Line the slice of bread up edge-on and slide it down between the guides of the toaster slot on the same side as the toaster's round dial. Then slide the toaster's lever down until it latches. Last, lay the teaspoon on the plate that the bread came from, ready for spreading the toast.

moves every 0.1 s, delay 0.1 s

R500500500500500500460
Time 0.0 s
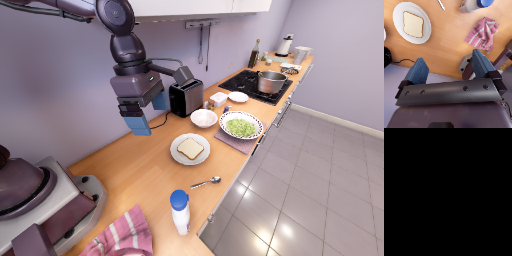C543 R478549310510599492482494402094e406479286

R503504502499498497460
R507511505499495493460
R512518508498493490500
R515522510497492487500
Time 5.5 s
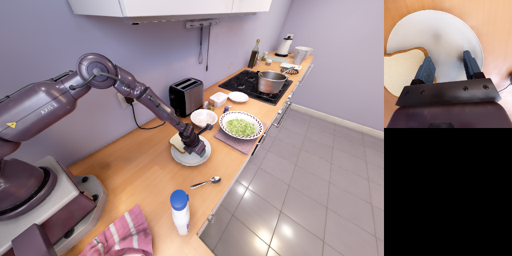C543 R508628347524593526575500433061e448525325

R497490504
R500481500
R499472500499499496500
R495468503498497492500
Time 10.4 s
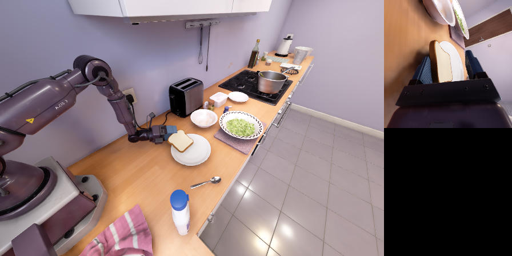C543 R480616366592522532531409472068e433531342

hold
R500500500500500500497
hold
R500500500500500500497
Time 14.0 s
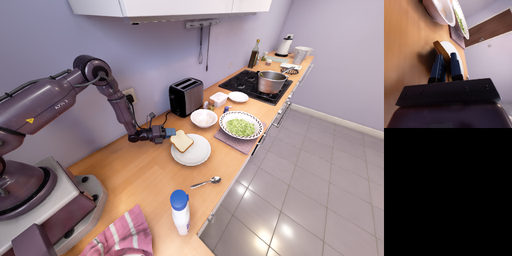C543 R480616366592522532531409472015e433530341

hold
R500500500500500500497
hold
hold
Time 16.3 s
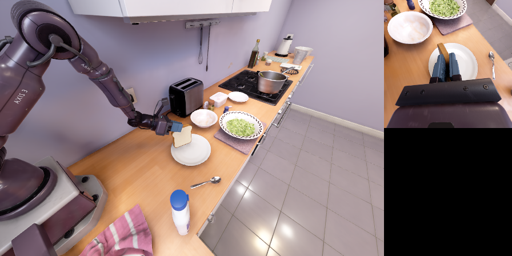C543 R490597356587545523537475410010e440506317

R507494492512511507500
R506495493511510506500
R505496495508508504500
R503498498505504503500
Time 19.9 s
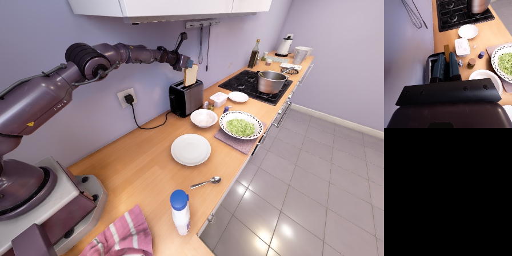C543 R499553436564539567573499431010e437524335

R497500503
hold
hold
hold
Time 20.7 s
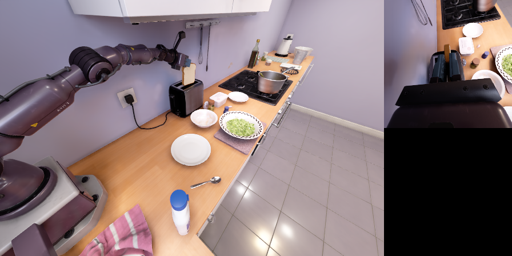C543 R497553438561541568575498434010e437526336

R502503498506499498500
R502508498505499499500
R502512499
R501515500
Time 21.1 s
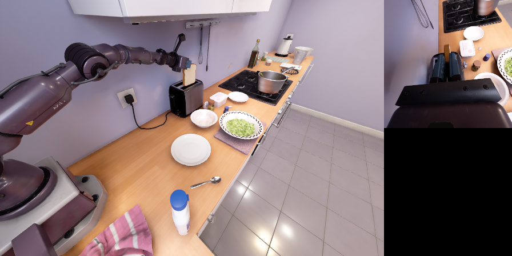C543 R497555437561535571576501435010e436524336

R501518500
R500520500
R500523500
R500524500
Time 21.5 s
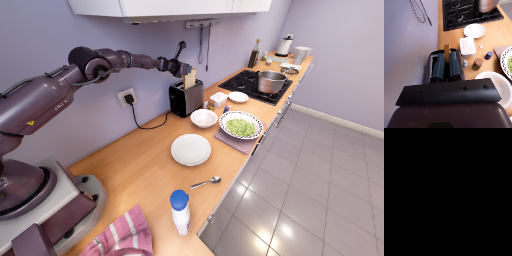C543 R498562437561534571576501435010e436526337

R500522500
R500517500
R500511500
hold
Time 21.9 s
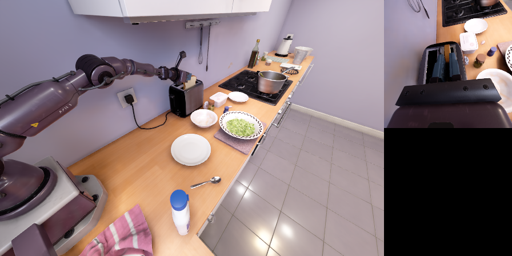C543 R497572437561534571576501435010e437531339

hold
R501500500
hold
hold
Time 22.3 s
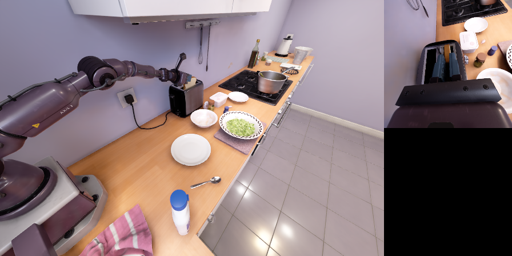C543 R498573437561534571576501435010e437532339

hold
R500500500500500500526
hold
hold
hold
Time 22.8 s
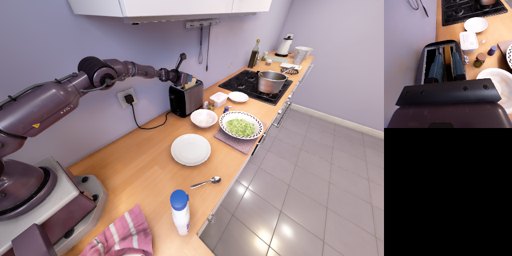C543 R498573437561534571576501435031e437532339

R499500498
R494500493
R488499486
R481498478
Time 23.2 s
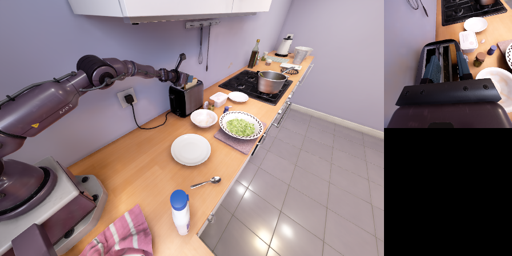C543 R497573437561534571576501434036e438530337

R476498473
R475500474496502504500
R478504477492505508500e488474492
R482506483490507511500e484480499
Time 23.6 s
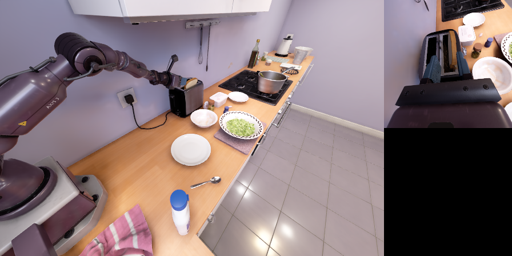C543 R487572426561537570575501434036e438517329

R485507487489508512500e483486503
R486506489488508512500e488491503
R487506490488507513500
R486507490489507513500
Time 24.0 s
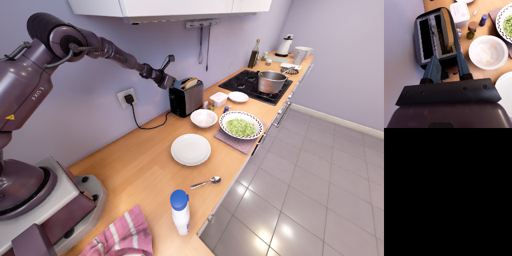C543 R480575419560557555567502425036e432510329

R486509489489508512500
R488517491490507511500
R491526493492505509500
R495532496
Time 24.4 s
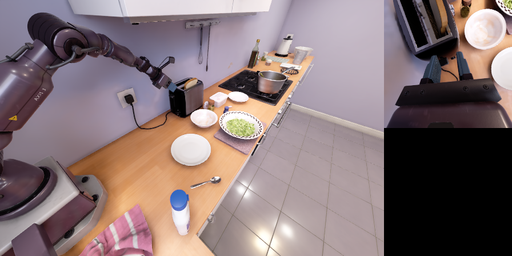C543 R475579415553575539558501418036e434511329

R498532499
R500530499500500500500
R500528500
R499528500
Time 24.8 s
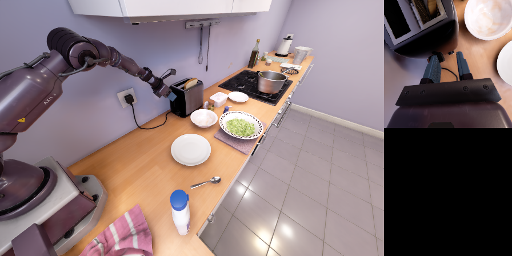C543 R473593414551578535556500417036e435517333

R499529500
R499529499
R499528499
R499524499
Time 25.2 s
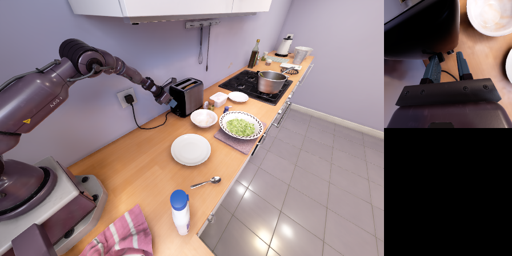C543 R473602414552578535556500417036e434522337

R499518500
R500507501
hold
hold
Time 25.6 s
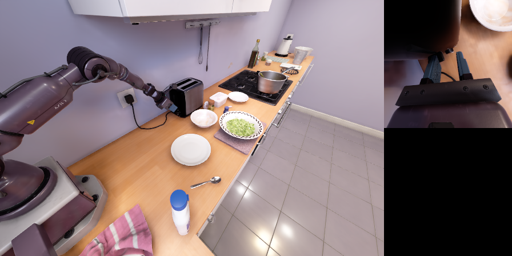C543 R473610414551578535556500417036e434526339

hold
R497496497499500500496e503495496
R493489491
R489488478500501500500
R486491466500501501500
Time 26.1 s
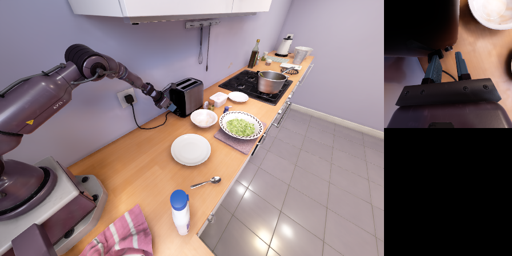C543 R472608412551579534556500417032e435523337

R499498457499502502500
R515503452498504502500
R523505451498504502500
R524506452498504503500e513490479
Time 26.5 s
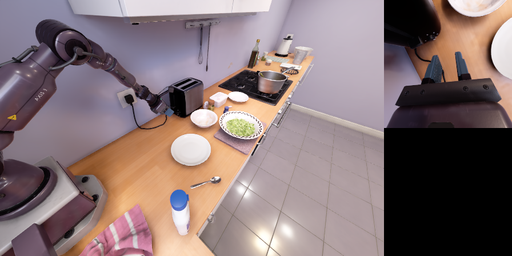C543 R471606394551580532553500415032e433512330

R525506452498504503500e514492478
R524506452498504503500e513493479
R524507453498504503500
R524507453498505503500
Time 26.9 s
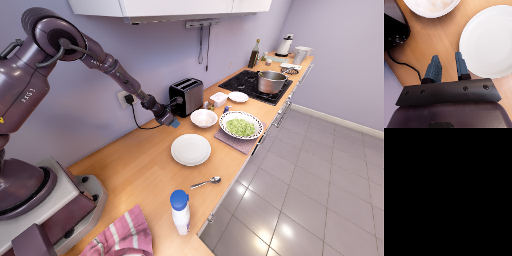C543 R482609373549583527549500413032e439508321

R524507452498505503500
R524507453498504503500
R524507453498504504500
R524507453498505504500
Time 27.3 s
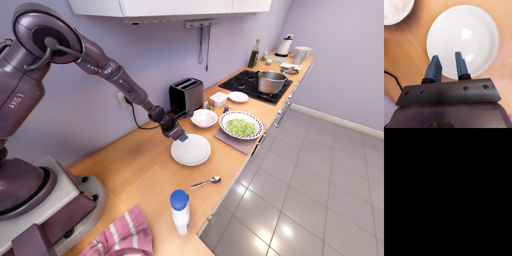C543 R492612355547585522543499410032e444507312

R525508453498505504500
R524509453498505505500
R524508454498505505500
R524506455498505505500
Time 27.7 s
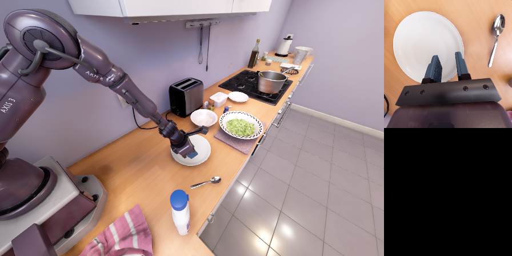C543 R502615335543589517537500407032e447508309

R523507456498505505500
R521507459499504504500
R517505468499503503500
R511503479499503502500
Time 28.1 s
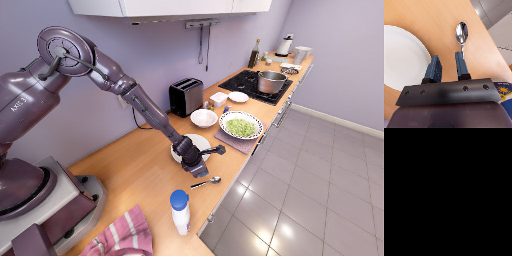C543 R513618315537592512530500405032e450515313

R505502490
hold
hold
hold
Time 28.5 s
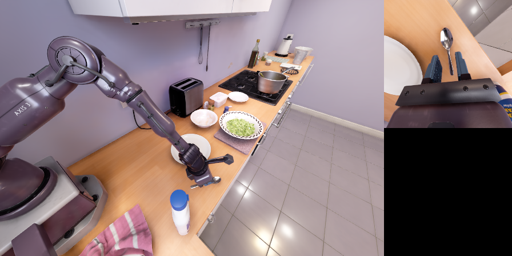C543 R517620307535593510527500404032e452517312

R501507501
R503514501
R503518500
R503518500
R502515501
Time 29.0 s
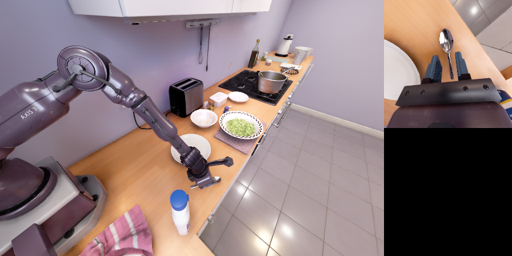C543 R518625308535593510527500404032e454521311

R501511500
hold
hold
hold
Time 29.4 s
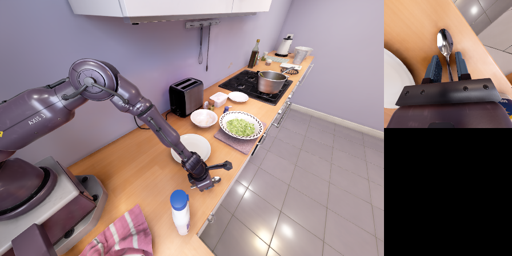C543 R518630308535593510527500404032e457524310

R500500500
R500500500500500500468
hold
hold
hold
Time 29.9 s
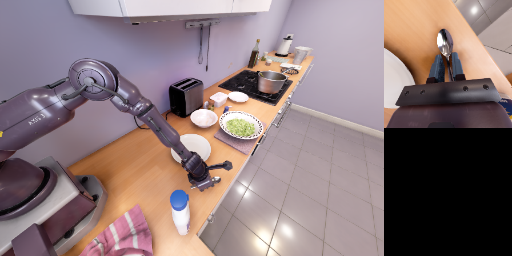C543 R518630308535593510527500404008e456524310

R500500500
R500492500
R499483502
R497474507
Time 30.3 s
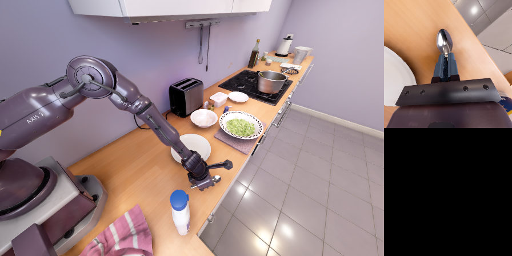C543 R518627308535593510527500404006e456523311

R495470514
R490479529
R485492542
R482499547
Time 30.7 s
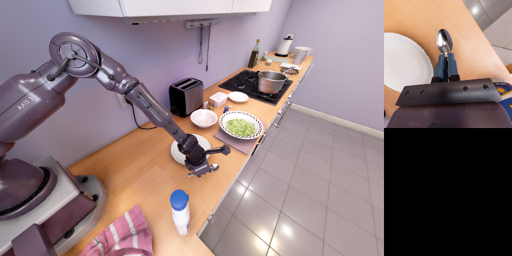C543 R515617317535593510527500404006e449516317

R482501547
R482501547
R483501547
R484505543
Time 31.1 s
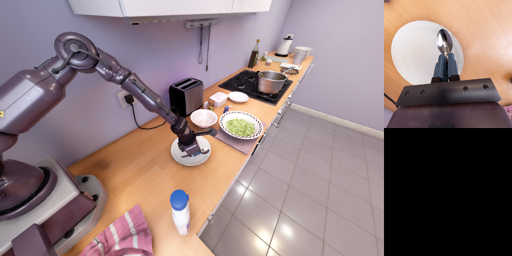C543 R506617338535593510527500404006e438518331

R487511536
R492518521
R497522508
R500519501
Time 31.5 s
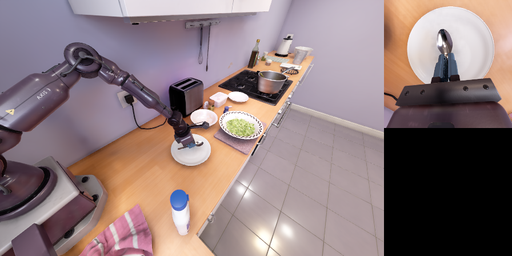C543 R502622350535593509527499404006e431524340

R501512499
R500506500
hold
hold
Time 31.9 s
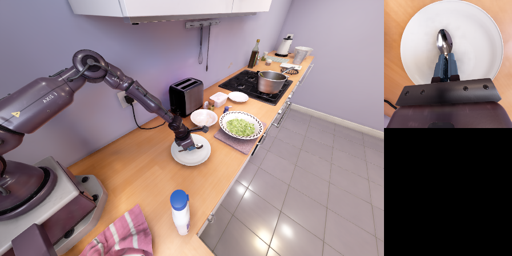C543 R502628351535593510527500404006e434528340

R500500500500500500539
hold
hold
hold
hold
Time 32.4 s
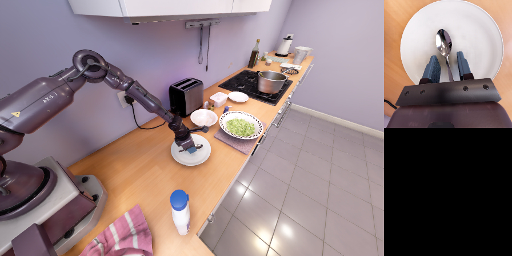C543 R502628351535593510527500404045e434528340

hold
R500499500
R500491500
R499481499
R493472498
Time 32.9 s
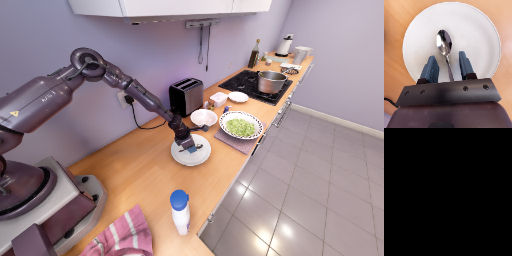C543 R502625351535593510527500404045e433527340

R486468498
R486473497
R489482497
R493491499
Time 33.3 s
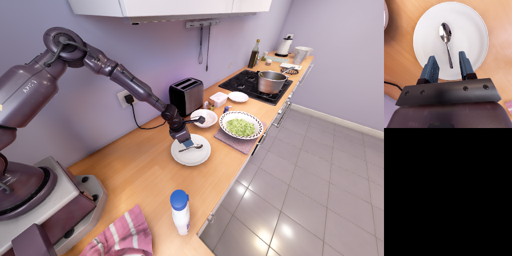C543 R497613349535593510527500404045e426517339

hold
hold
hold
hold
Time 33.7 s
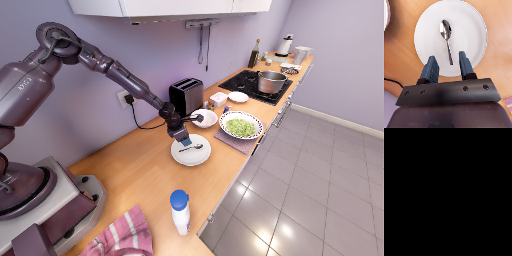C543 R496612349535593510527500404045e424515338

hold
hold
hold
hold
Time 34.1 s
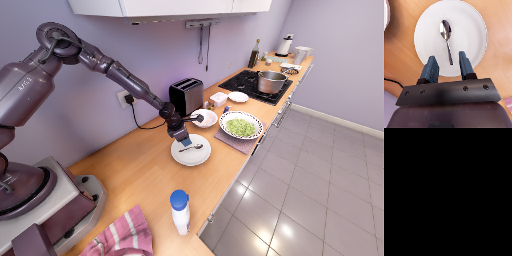C543 R496612349535593510527500404045e424515338

hold
hold
hold
hold
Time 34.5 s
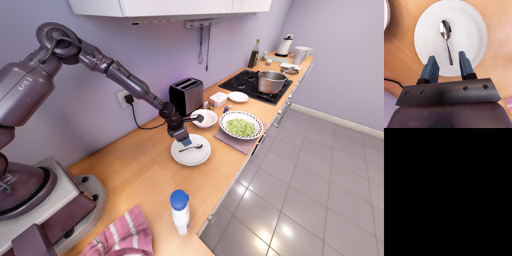C543 R496612349535593510527500404045e424515339

done
